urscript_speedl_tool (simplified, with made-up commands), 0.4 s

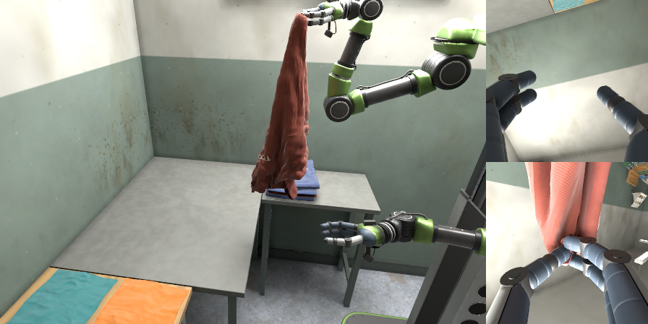R 199 22 1067, -83 18 -52, 55 15 -82, 0, tips 0 -4 144, 12 5 147, -12 7 146. L 259 586 680, -98 13 13, -17 -33 -93, 69, tips 0 44 145, 12 -43 147, -12 -43 146. Base. Camera 1760, 1 46 89, 100 -2 0

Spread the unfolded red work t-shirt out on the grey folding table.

right: speedl(in_tool([-0.029, 0.038, 0.002, -0.21, -0.10, -0.02]), a=5)
right: rq_move(255)
right: set_thumb([0.000, 0.000, 0.000])
right: set_index([0.000, 0.000, 0.000])
right: set_middle([0.000, 0.000, 0.000])
left: speedl(in_tool([0.019, -0.097, -0.041, 0.37, -0.28, -0.14]), a=5)
left: rq_move(115)
left: set_thumb([0.000, 0.000, 0.000])
left: set_index([0.000, 0.000, 0.000])
left: set_middle([0.000, 0.000, 0.000])
set_base([0.000, 0.000, 0.000])
